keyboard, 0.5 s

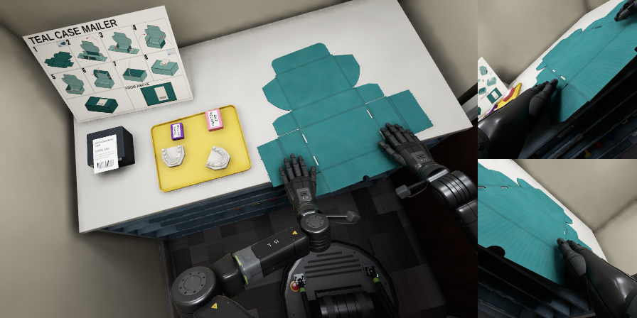R 397 876 281, -4 98 19, -22 -20 96, 30, tips 55 104 74, 27 144 96, 6 155 100, -18 145 97, -39 121 88. L 107 876 191, -4 98 20, 14 20 -97, 30, tips 56 -104 74, 27 -144 96, 5 -154 101, -18 -144 98, -39 -121 88. Base. Camera 1704, -10 94 32, 99 10 0

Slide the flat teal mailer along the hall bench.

R> a11 r1 s24 e2 x15 index 0 -1 0 middle -1 0 0 ring 0 -1 1 L> a16 s14 e2 x16 index 0 1 -1 ring 0 -1 -1
